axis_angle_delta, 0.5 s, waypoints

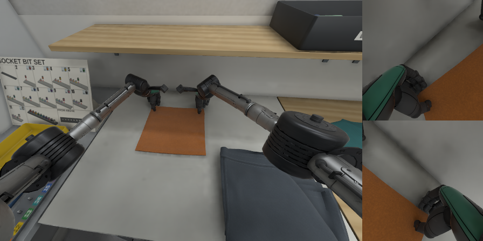R 704 9 816, -1 0 -100, 99 10 -1, 27, tips 15 26 124, 21 68 125, 4 68 126, -13 68 122, -27 70 109. L 698 229 816, 0 0 -100, -100 6 0, 29, tips 14 -25 124, 21 -68 125, 4 -68 125, -13 -68 122, -28 -70 109. Base. Head 8 38. Camera 138 12 1297, 70 11 -71, 14 -99 -2

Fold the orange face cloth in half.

right position: 0.1 0.0 -0.5; rotation: -0.83 -0.50 -0.25 0.1; gripper: 0.7; thumb: 0.1 1.5 -0.4; index: 0.0 -0.7 -0.2; middle: 0.0 -0.5 -0.2; ring: 0.0 -0.6 0.0; little: 0.0 -0.6 0.0
left position: 0.1 0.0 -0.5; gripper: 0.5; thumb: 0.2 -1.8 -0.4; index: -0.1 1.0 -0.2; middle: 0.0 0.5 -0.1; ring: 0.0 0.5 0.0; little: 0.1 0.5 0.0
base: 0.0 0.0 0.0
head: 0.0 -0.1
